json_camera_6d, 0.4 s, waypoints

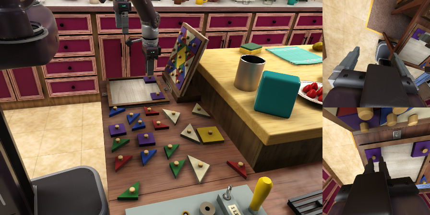R -53 -162 1036, -5 83 55, 29 54 -79, 18. L -189 -383 1109, -4 83 56, 42 52 -75, 94. Base. Camera 502, 5 -83 -55
{"right": {"position": [-0.053, -0.162, 1.036], "rotation": [0.956, -0.124, 0.264, 0.289, 0.542, -0.789], "gripper": 0.018}, "left": {"position": [-0.189, -0.383, 1.109], "rotation": [0.907, -0.204, 0.368, 0.418, 0.518, -0.746], "gripper": 0.094}, "base": [0.000, 0.000, 0.000]}

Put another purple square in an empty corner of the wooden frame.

{"right": {"position": [-0.074, -0.121, 0.963], "rotation": [0.959, -0.119, 0.257, 0.280, 0.543, -0.792], "gripper": 0.026}, "left": {"position": [-0.189, -0.383, 1.109], "rotation": [0.907, -0.203, 0.368, 0.418, 0.518, -0.746], "gripper": 0.094}, "base": [0.000, 0.000, 0.000]}
